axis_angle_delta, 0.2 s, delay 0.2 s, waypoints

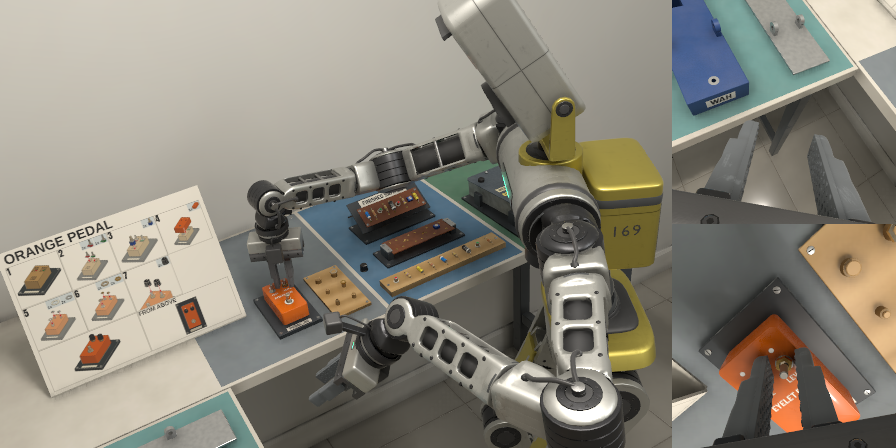R 567 -146 59, 0 0 -100, -100 -4 0, 19. L 438 277 162, 73 -10 -68, -14 -99 0, 39. Base. Camera 255 1098 982, 12 -84 -53, -99 -6 -14

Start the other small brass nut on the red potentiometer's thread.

right position: -0.1 0.0 1.1; rotation: 0.09 0.01 1.00 0.4
left rotation: 0.32 -0.23 0.92 0.3
base: 0.0 0.0 0.0
